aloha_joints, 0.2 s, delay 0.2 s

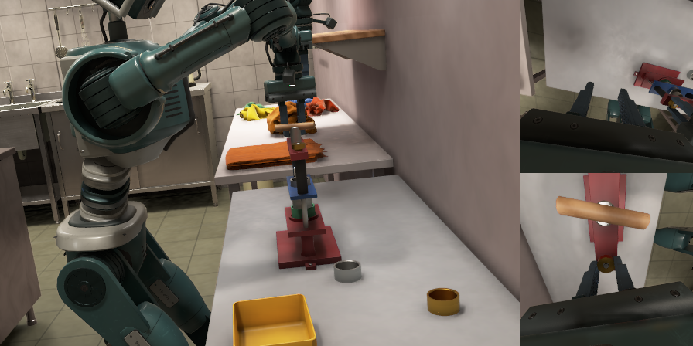R joints 113 3 -103 92 -67 78 -17, 384 70 265, 0 0 -100, -98 -19 0, 26. L joints 133 55 -116 100 -65 96 -139, 436 293 366, 0 0 -100, 0 -100 0, 42. Torso joints 394. Base. Camera 320 -1335 496, -2 97 -22, 99 -1 -11
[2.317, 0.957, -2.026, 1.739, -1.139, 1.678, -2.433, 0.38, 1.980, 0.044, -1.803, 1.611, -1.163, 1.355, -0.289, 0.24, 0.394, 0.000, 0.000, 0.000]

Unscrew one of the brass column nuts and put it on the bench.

[2.317, 0.955, -2.026, 1.738, -1.138, 1.678, -2.432, 0.38, 1.910, 0.060, -1.717, 1.605, -1.237, 1.446, -1.159, 0.00, 0.394, 0.000, 0.000, 0.000]
